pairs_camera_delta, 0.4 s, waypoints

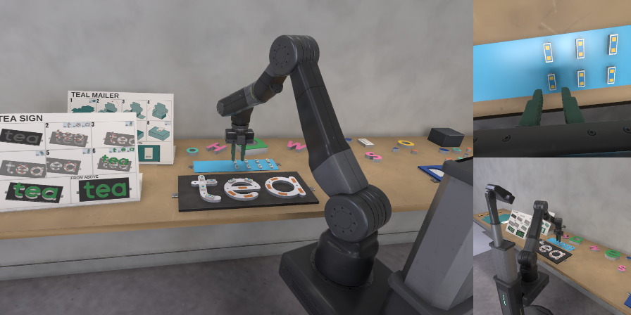R 5 1 1206, -6 90 44, 99 -1 16, 27. Base. Camera 586, 6 -90 -44

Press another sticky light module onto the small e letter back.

position x=+1 y=-2 z=+5 rotation rx=+0.0 ry=-1.6 rz=-0.9 | base forward=+0 left=+0 turn_left=+0.0
